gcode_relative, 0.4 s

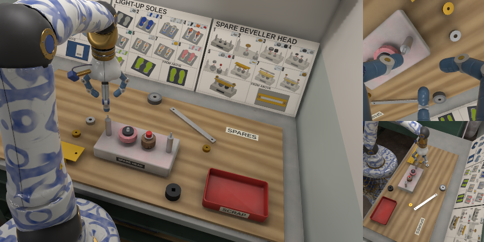R 460 78 167, 0 0 -100, 90 43 0, 54, tips 0 -40 142, 28 16 134, -28 16 134. Base. Camera -146 -237 721, 73 10 -67, 25 -96 13

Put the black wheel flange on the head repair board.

G91 G1 X-18.1 Y-42.3 Z-7.5 A0.2 B0.4 C-17.2 S48.1
M100 (thumb) 0.0 1.2 -0.8
M100 (index) -0.8 -1.0 -0.4
M100 (middle) 2.1 -0.5 -1.8
